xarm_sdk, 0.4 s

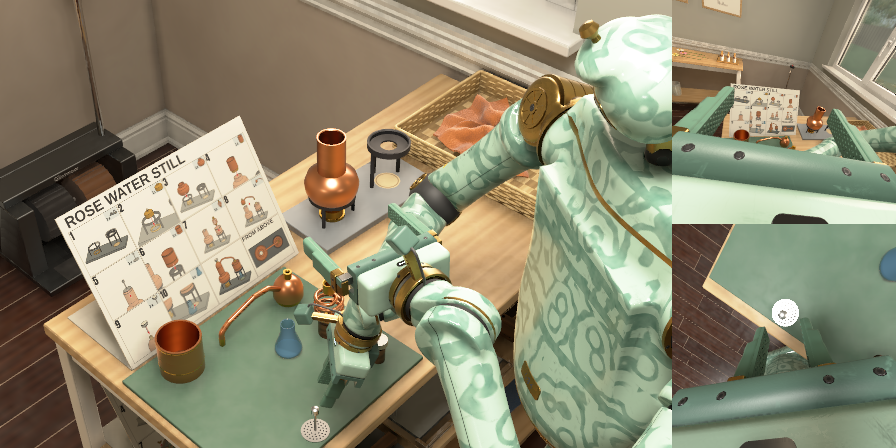R 404 -166 113, 33 -5 -94, -15 -99 0, 38. L 396 -42 544, 31 -95 -7, -95 -31 2, 110. Base. Camera 627 830 1319, -18 -74 -65, -97 23 0
right.set_servo_cartesian([404.4, -166.4, 113.4, 180.0, -19.7, -8.5])
right.set_gripper_position(291)
left.set_servo_cartesian([396.2, -42.4, 544.1, 166.5, -85.9, -58.6])
left.set_gripper_position(850)
base.move(0.0, 0.0, 0.0)

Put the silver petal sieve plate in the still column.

right.set_servo_cartesian([415.9, -167.1, 91.9, 180.0, -19.7, -8.6])
left.set_servo_cartesian([396.3, -42.5, 544.1, 166.6, -85.8, -58.8])
base.move(-0.1, 0.0, 0.0)
